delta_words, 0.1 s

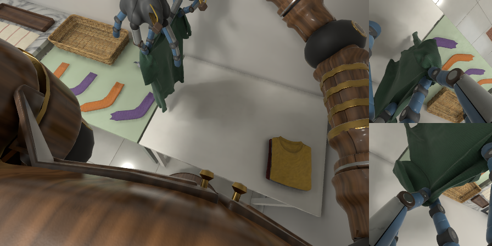R -26 442 684, -36 91 22, -83 -42 36, 0, tips 0 -12 183, 117 0 176, 1 6 182, -116 0 177. L -126 424 461, -17 98 -7, -41 -14 -90, 0, tips 0 8 180, 115 0 177, -3 -12 183, -115 0 177. Base. Camera 915, 0 91 41, 100 0 0

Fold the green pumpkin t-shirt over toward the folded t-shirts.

R left 8 down 1 away 8 tipaway 2t500533478i498500501m499457470r500500500 L left 1 near 3 ccw 1t500473481i500500500m503543469r499500500 B500500500
